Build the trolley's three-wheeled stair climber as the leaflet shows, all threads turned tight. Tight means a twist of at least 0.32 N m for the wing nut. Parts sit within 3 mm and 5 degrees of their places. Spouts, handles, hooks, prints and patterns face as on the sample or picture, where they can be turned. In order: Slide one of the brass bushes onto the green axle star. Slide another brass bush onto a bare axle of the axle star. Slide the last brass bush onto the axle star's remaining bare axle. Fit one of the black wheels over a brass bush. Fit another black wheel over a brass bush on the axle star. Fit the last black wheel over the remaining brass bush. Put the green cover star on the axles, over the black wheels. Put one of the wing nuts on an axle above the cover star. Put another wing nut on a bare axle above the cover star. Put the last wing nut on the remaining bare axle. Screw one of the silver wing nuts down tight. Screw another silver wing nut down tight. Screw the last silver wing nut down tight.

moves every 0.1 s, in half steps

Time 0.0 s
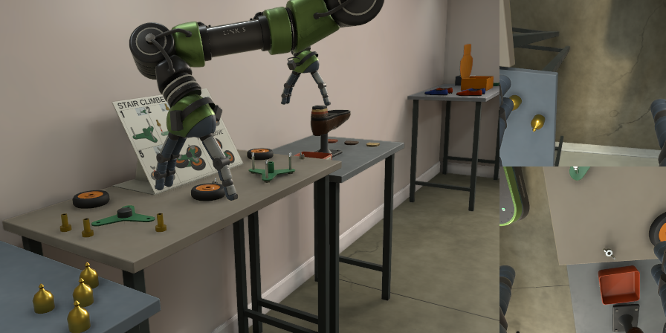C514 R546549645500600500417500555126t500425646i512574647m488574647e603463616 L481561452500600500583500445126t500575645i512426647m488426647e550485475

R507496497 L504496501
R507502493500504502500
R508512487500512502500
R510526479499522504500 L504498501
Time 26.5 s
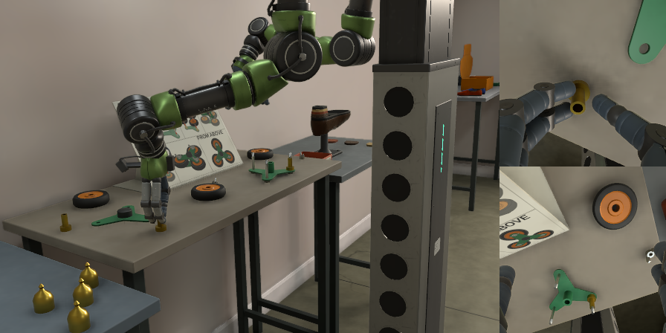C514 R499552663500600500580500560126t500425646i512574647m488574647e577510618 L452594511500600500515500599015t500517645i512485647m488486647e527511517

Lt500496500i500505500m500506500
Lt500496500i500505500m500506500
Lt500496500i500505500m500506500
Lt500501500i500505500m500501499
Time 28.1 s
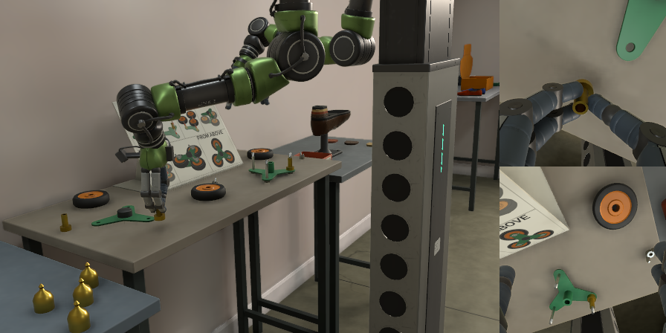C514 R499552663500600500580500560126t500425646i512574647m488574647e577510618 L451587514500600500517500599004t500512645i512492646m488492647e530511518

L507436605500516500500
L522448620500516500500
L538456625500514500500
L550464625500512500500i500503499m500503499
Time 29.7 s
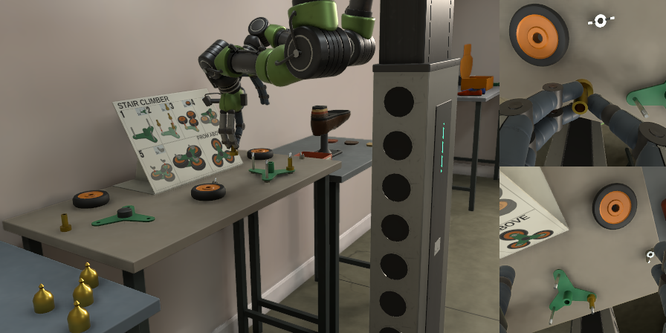C514 R499552663500600500580500560126t500425646i512574647m488574647e577510618 L493569584499600497542503591003t500512645i512492646m488492647e538509501

L607504589502510500500
L601514582502510500500
L589524567502508498500
L561532546500506498500
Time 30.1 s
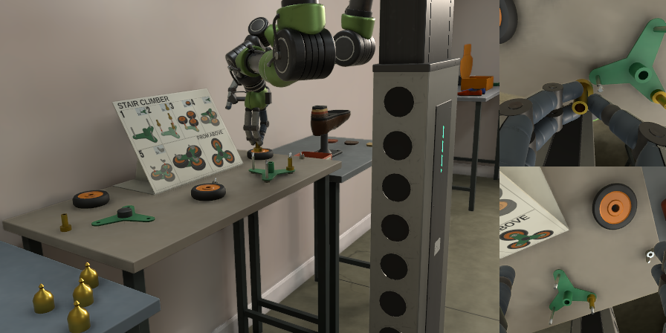C514 R499552663500600500580500560126t500425646i512574647m488574647e577510618 L509571598498600497547504588003t500512645i512492646m488492647e531510503

L532536524
L513528508
hold
L502506498502500500500
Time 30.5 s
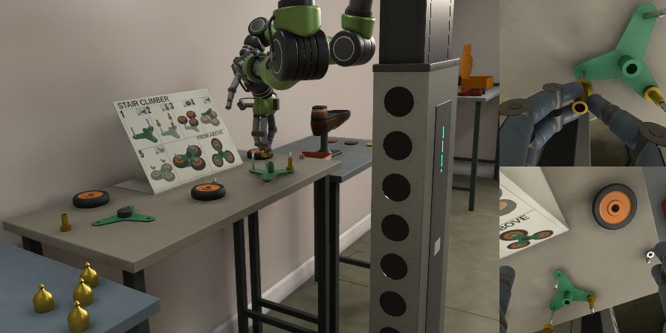C514 R499552663500600500580500560126t500425646i512574647m488574647e577510618 L513575601499600497548503588003t500512645i512492646m488492647e530511505

hold
hold
hold
L500504498498500500500
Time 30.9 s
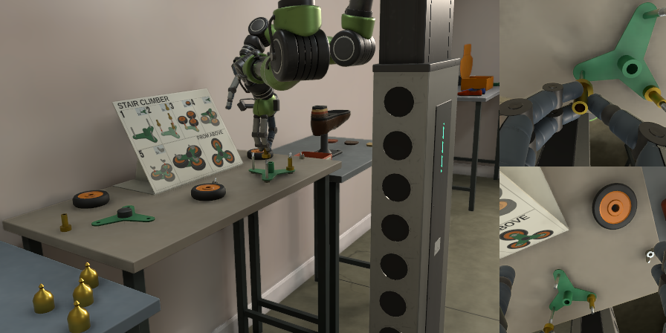C514 R499552663500600500580500560126t500425646i512574647m488574647e577510618 L513576601499600497548503588003t500512645i512492646m488492647e530511505

L500510498496500499500
L500514498
L500516498
L500526498
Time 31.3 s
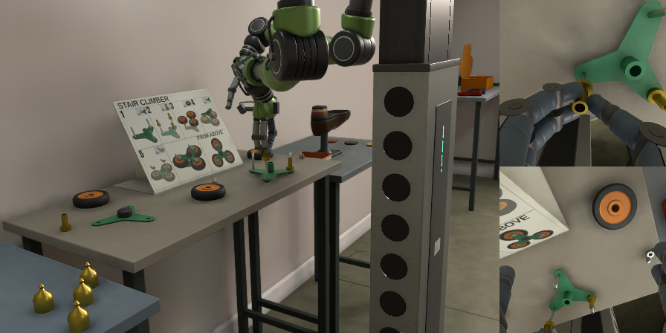C514 R499552663500600500580500560126t500425646i512574647m488574647e577510618 L513578601499600495548504588003t500512645i512492646m488492647e530511506

L500538498
L502546498
L502550498
L502546498
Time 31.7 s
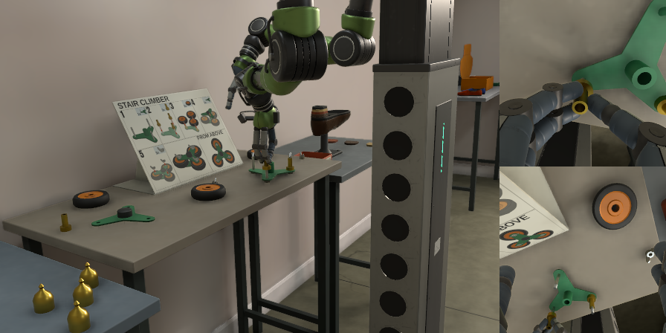C514 R499552663500600500580500560126t500425646i512574647m488574647e577510618 L513586601499600495548505588003t500512645i512492646m488492647e529511507

L500538498
L500530498
L500522498
L500514500
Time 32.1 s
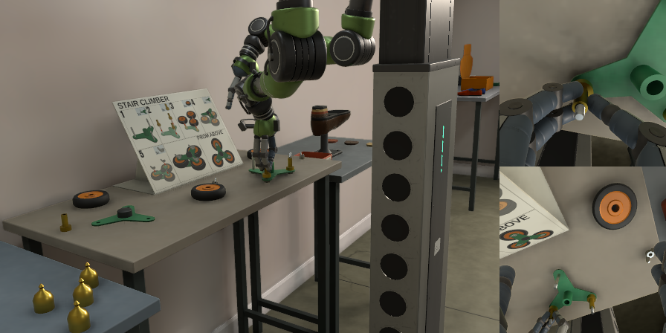C514 R499552663500600500580500560126t500425646i512574647m488574647e577510618 L513591601499600495548504588003t500512645i512492646m488492647e529511508

L500508500
hold
hold
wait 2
Lt500498500i500502500m500501500
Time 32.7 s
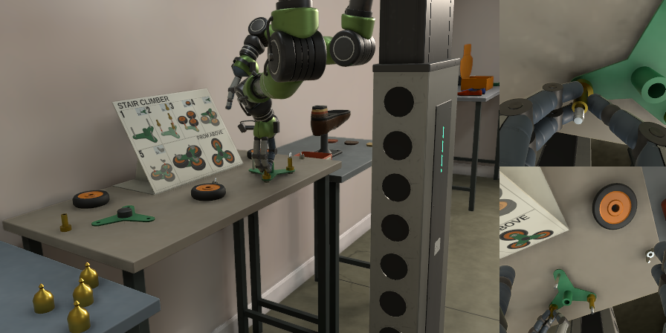C514 R499552663500600500580500560126t500425646i512574647m488574647e577510618 L513592601499600495548504588003t500512645i512491647m488492647e529511509

Lt500501500i500501500m500501500
Lt500502500i500499500m500499500
Lt500503500i500497500m500497500
Lt500504500i500495500m500496500
Lt500507500i500490500m500489500
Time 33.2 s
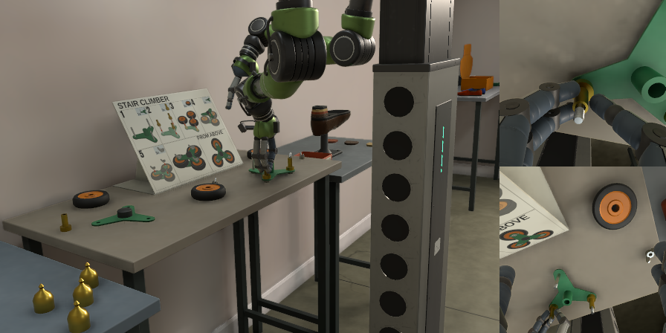C514 R499552663500600500580500560126t500425646i512574647m488574647e577510618 L513591601499600495548504588011t500516645i512488647m488489647e529511509

Lt500515500i500483500m500482500
Li500485500m500484500
hold
hold
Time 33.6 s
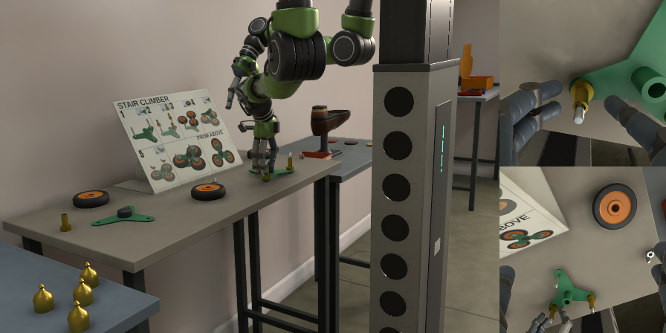C514 R499552663500600500580500560126t500425646i512574647m488574647e577510618 L513592601499600495548504588039t500529646i512473647m488473647e529511509

hold
hold
L502490498
L502476498
L501452496
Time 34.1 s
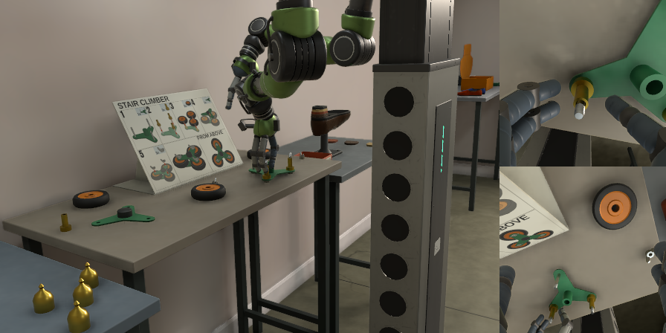C514 R499552663500600500580500560126t500425646i512574647m488574647e577510618 L513590601499600495548504588042t500530646i512471647m488471647e529511508

L497428495
L475424481500494500500
L443436457500484500500
L413458433500478500500
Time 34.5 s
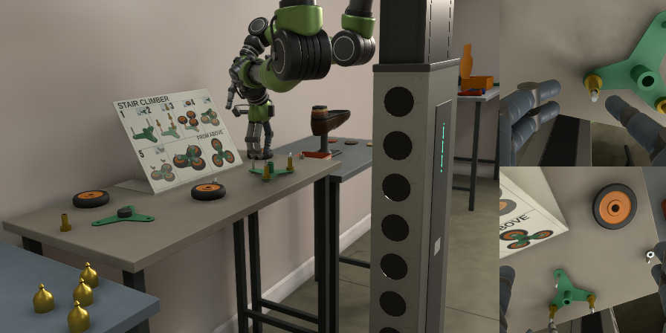C514 R499552663500600500580500560126t500425646i512574647m488574647e577510618 L507579597500600496544504590042t500530646i512471647m488471647e531511505

L395474419500476500500
L388486412502476500500
L386494412502476500500
L386498412500478502500
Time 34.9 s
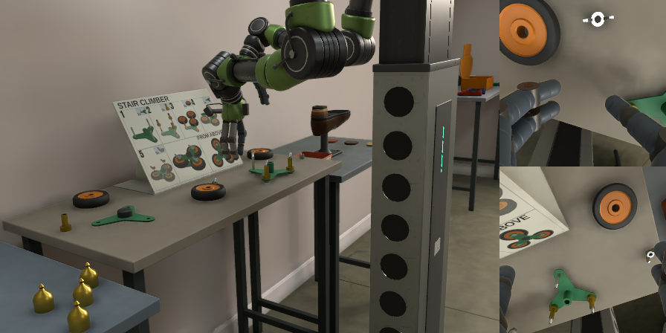C514 R499552663500600500580500560126t500425646i512574647m488574647e577510618 L489576584501600497531503595042t500530646i512471647m488471647e537510502

L384500411500478502500
L384502411500480502500
L382504411500480502500
L384506411500480502500
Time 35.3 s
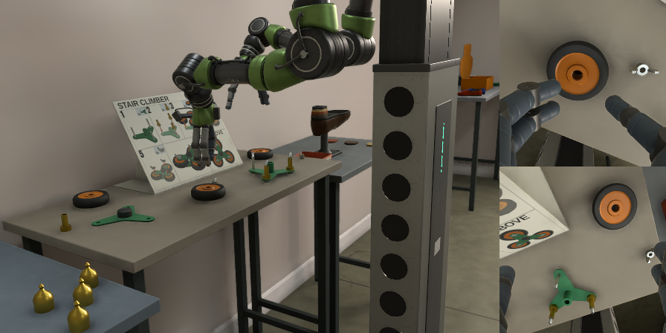C514 R499552663500600500580500560126t500425646i512574647m488574647e577510618 L471577570501600497520502598042t500530646i512471647m488471647e539510508

L382506411500480502500
L382506411500480502500
L382506411500480502500
L384508411500480502500
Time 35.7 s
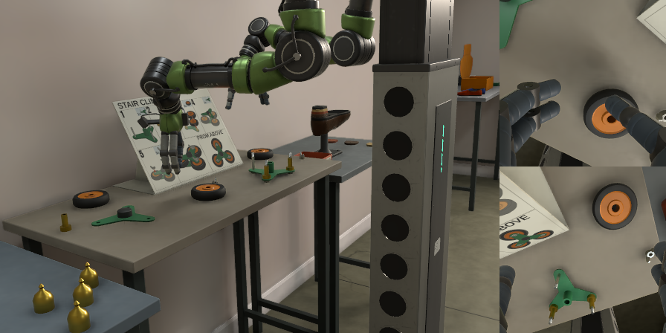C514 R499552663500600500580500560126t500425646i512574647m488574647e577510618 L452578556501600498509502600042t500530646i512471647m488471647e533511514

L385508409500480502500
L385508409500480502500
L384508411500480502500
L384508411500480502500
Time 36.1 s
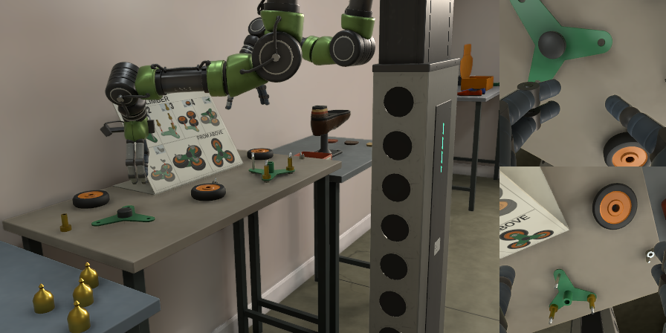C514 R499552663500600500580500560126t500425646i512574647m488574647e577510618 L433579543501600499498501600042t500530646i512471647m488471647e520511517

L384506411500480502500
L384506411500480500500
L386506412500478500500
L388506414500476502500
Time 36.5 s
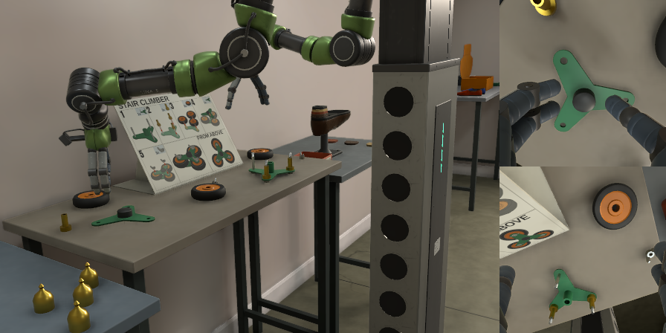C514 R499552663500600500580500560126t500425646i512574647m488574647e578510618 L414581529501600499486501599042t500530646i512471647m488471647e503508516

L390506414500476502500
L402506425500478502500
L424504439500480502500
L450502460500486502500
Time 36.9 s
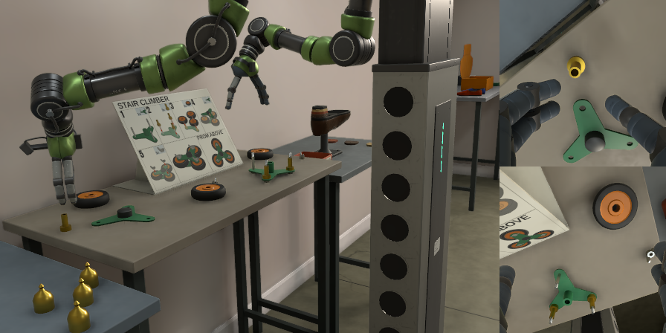C514 R499552663500600500580500560126t500425646i512574647m488574647e578510618 L398582517501600500474500597042t500530646i512471647m488471647e486502511

hold
hold
L500498498500498500500
hold
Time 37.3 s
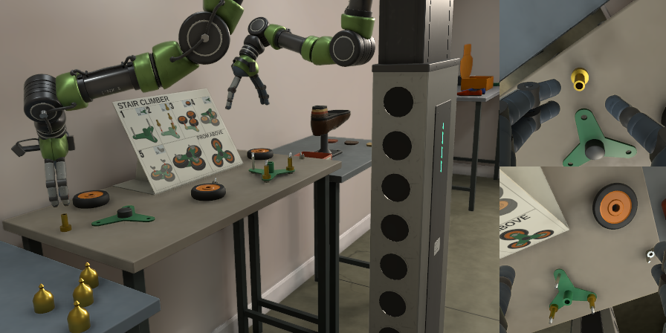C514 R499552663500600500580500560126t500425646i512574647m488574647e578510618 L396582515500600500472500596042t500530646i512471647m488471647e483500510

hold
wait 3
L504496501
L504496503
hold
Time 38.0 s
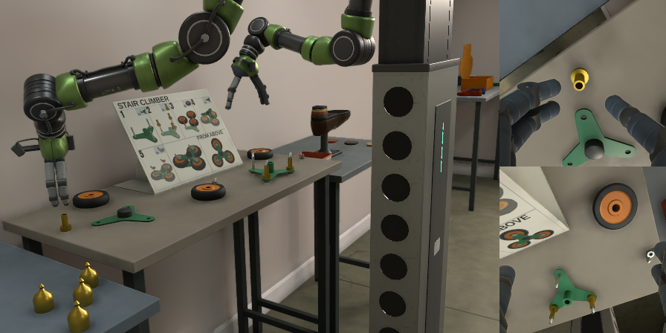C514 R499552663500600500580500560126t500425646i512574647m488574647e578510618 L396582516501600500472500596042t500530646i512471647m488471647e483500510

hold
hold
L502512498t500496500i500505500m500505500
L502526498t500495500m500506500
L502538498500500502500t500495500i500506500m500506500
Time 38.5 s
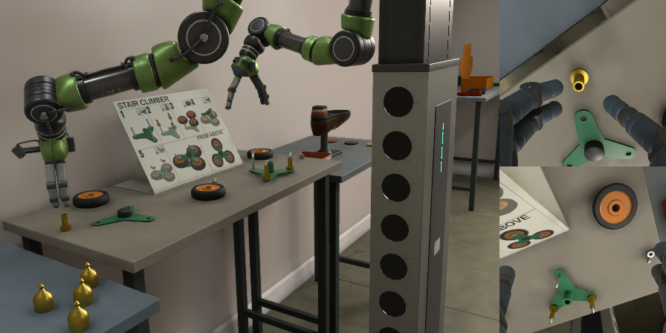C514 R499552663500600500580500560126t500425646i512574647m488574647e578510618 L396584516501600500472500596036t500527645i512474647m488474647e482500510

L502542498t500495500i500506500m500506500
L502542498t500495500i500506500m500506500
L502540498t500495500i500506500m500506500
L502532500t500495500i500506500m500506500
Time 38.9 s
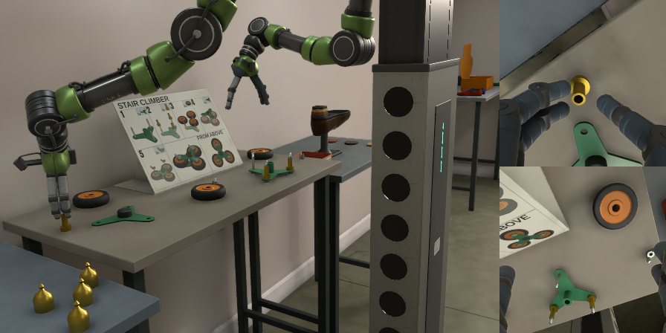C514 R499552663500600500580500560126t500425646i512574647m488574647e578510618 L396591515500600500472500596023t500521645i512481647m488481647e478498510

L502522500t500495500i500506500m500506500
L504512501t500495500i500506500m500506500
L502504500t500495500i500506500m500506500
Lt500495500i500506500m500506500
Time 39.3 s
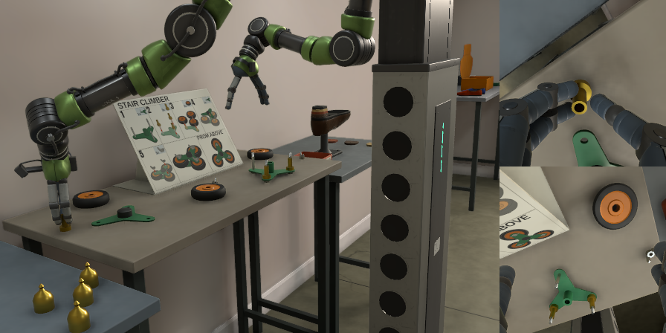C514 R499552663500600500580500560126t500425646i512574647m488574647e578510618 L396594515500600500472500596010t500515645i512488647m488488647e476496509

Lt500495500i500506499m500507499
Lt500495500i500506499m500506499
Lt500498499i500502499m500503499
Lt500496498i500502499
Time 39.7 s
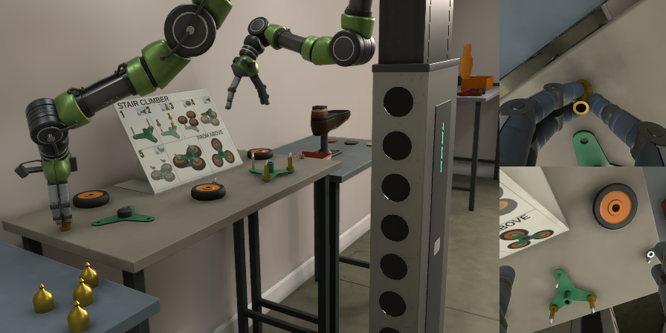C514 R499552663500600500580500560126t500425646i512574647m488574647e578510618 L396594515500600500472500596003t500513646i512492647m488492647e476496509

Lm500503498
Lt500495498i500504499m500504498
Lm500505498
hold
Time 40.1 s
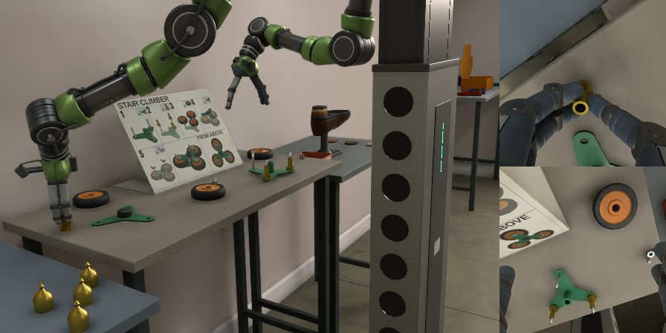C514 R499552663500600500580500560126t500425646i512574647m488574647e578510618 L396594515500600500472500596003t500512645i512492647m488492647e476496509

hold
L502482500
L506464503
L524446523500504500500
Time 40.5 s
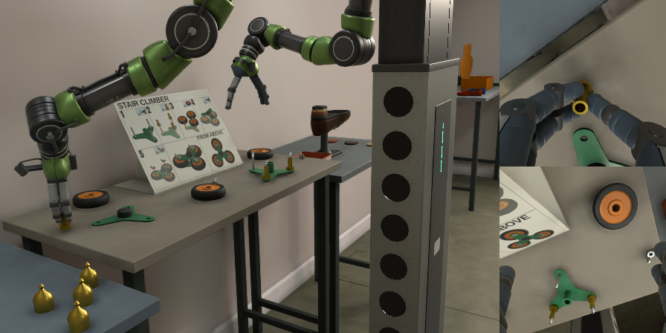C514 R499552663500600500580500560126t500425646i512574647m488574647e578510618 L396593515500600500472500596003t500512645i512492647m488492647e478497510

L548438548500508500500
L574442573500510500500
L589448590500510500500
L596458597500510500500
